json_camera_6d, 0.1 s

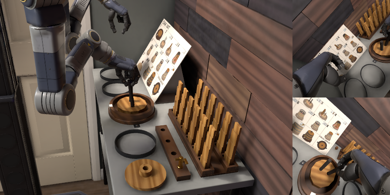R -69 -58 1223, 13 83 54, 97 -23 12, 7, tips 15 37 124, 24 59 125, 6 59 125, -10 44 55, -22 42 51. L -124 -307 1409, -2 87 50, -100 -6 7, 24, tips 15 -27 125, 24 -67 126, 6 -66 125, -10 -40 66, -21 -39 60. Base. Camera 703, 3 -87 -50
{"right": {"position": [-0.069, -0.058, 1.223], "rotation": [-0.222, -0.506, 0.833, 0.966, -0.228, 0.119], "gripper": 0.007, "thumb": [0.015, 0.037, 0.124], "index": [0.024, 0.059, 0.125], "middle": [0.006, 0.059, 0.125], "ring": [-0.010, 0.044, 0.055], "little": [-0.022, 0.042, 0.051]}, "left": {"position": [-0.124, -0.307, 1.409], "rotation": [-0.090, 0.495, -0.864, -0.996, -0.062, 0.068], "gripper": 0.024, "thumb": [0.015, -0.027, 0.125], "index": [0.024, -0.067, 0.126], "middle": [0.006, -0.066, 0.125], "ring": [-0.010, -0.040, 0.066], "little": [-0.021, -0.039, 0.060]}, "base": [0.000, 0.000, 0.000]}

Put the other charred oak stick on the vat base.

{"right": {"position": [-0.068, -0.056, 1.225], "rotation": [-0.222, -0.509, 0.832, 0.968, -0.218, 0.124], "gripper": 0.000, "thumb": [0.016, 0.049, 0.120], "index": [0.023, 0.052, 0.122], "middle": [0.005, 0.053, 0.122], "ring": [-0.010, 0.043, 0.056], "little": [-0.022, 0.041, 0.051]}, "left": {"position": [-0.124, -0.307, 1.409], "rotation": [-0.090, 0.495, -0.864, -0.996, -0.063, 0.068], "gripper": 0.024, "thumb": [0.015, -0.027, 0.125], "index": [0.024, -0.067, 0.125], "middle": [0.006, -0.066, 0.125], "ring": [-0.011, -0.040, 0.066], "little": [-0.020, -0.039, 0.060]}, "base": [0.000, 0.000, 0.000]}
